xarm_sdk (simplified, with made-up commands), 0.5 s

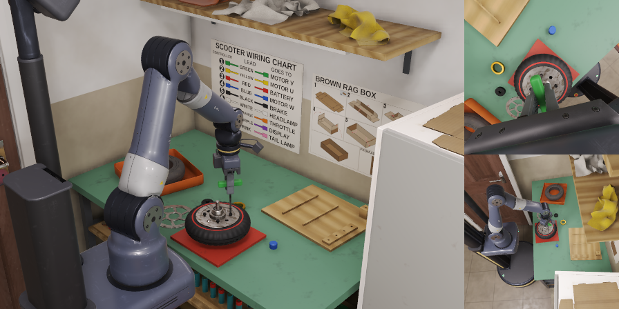R 446 79 180, 1 0 -100, -56 -83 0, 15. Base. Camera -595 -1011 1060, 62 64 -45, 72 -70 -1
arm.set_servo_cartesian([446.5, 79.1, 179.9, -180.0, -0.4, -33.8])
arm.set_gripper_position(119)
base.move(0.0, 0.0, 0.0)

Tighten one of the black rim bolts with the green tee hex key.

arm.set_servo_cartesian([448.0, 79.5, 178.5, -179.5, -0.2, -98.6])
arm.set_gripper_position(0)
base.move(0.2, -0.1, 0.0)
